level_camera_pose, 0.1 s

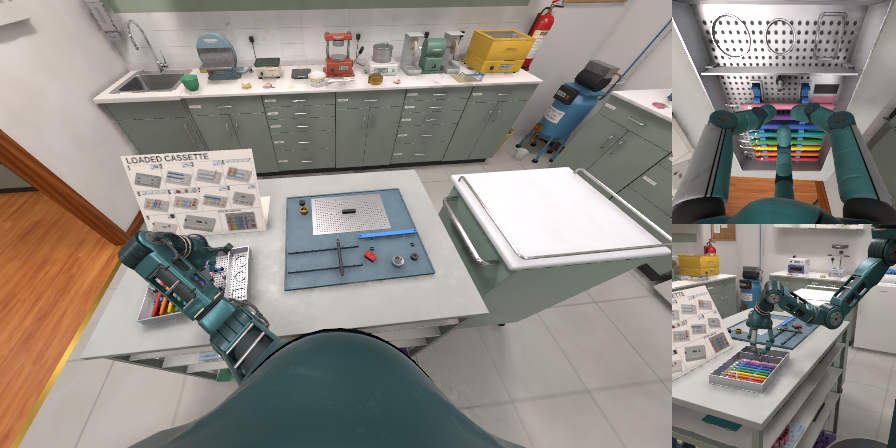R -394 626 311, -9 100 -2, -30 -5 -95, 21, tips 0 -20 152, 16 9 151, -16 9 151. Base. Camera 694, 0 78 63, 100 0 0
R402657328491600498470495405021t500500500i500500500m500500500 B500500500

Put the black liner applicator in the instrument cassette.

R408655329492600498469496405016t500502500i499499500m501499500
